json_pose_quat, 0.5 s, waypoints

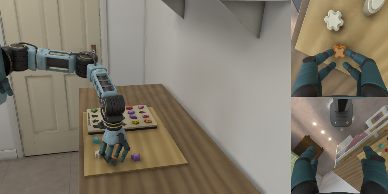R 283 -38 1220, 0 0 -100, 0 100 0, 112, tips 19 -66 131, 19 66 131, -19 66 131, -19 -66 131. L 541 241 931, 0 0 -100, 29 96 0, 24, tips 19 20 130, 19 -20 131, -19 -16 129, -19 16 130. Base. Camera 1051 -463 1513, -45 82 -36, 87 48 2
{"right": {"position": [0.283, -0.038, 1.220], "rotation": [0.001, 0.000, -1.000, 0.001], "gripper": 0.112, "thumb": [0.019, -0.066, 0.131], "index": [0.019, 0.066, 0.131], "middle": [-0.019, 0.066, 0.131], "ring": [-0.019, -0.066, 0.131]}, "left": {"position": [0.541, 0.241, 0.931], "rotation": [0.001, -0.145, -0.989, -0.001], "gripper": 0.024, "thumb": [0.019, 0.020, 0.130], "index": [0.019, -0.020, 0.131], "middle": [-0.019, -0.016, 0.129], "ring": [-0.019, 0.016, 0.130]}, "base": [0.000, 0.000, 0.000]}

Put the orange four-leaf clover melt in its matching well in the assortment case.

{"left": {"position": [0.540, 0.242, 0.945], "gripper": 0.010, "thumb": [0.019, 0.015, 0.130], "index": [0.019, -0.011, 0.129], "middle": [-0.019, -0.013, 0.129], "ring": [-0.019, 0.012, 0.128]}, "base": [0.001, 0.000, 0.000]}
